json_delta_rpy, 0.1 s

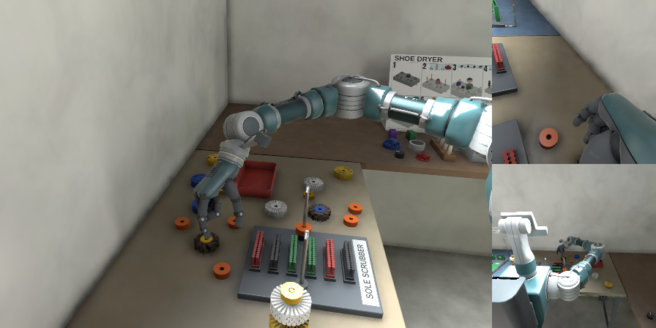R 627 -11 86, -24 28 -93, 76 65 0, 40, tips 16 9 125, 15 84 125, 6 44 74, -10 40 66, -21 39 60. Base. Camera 501 574 538, 12 -88 -45, -99 -14 1

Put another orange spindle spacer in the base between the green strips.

{"arm": {"position": {"x": 2.5, "y": 9.0, "z": -6.2}, "rotation": {"roll": 0.0, "pitch": -0.1, "yaw": 0.5}}}
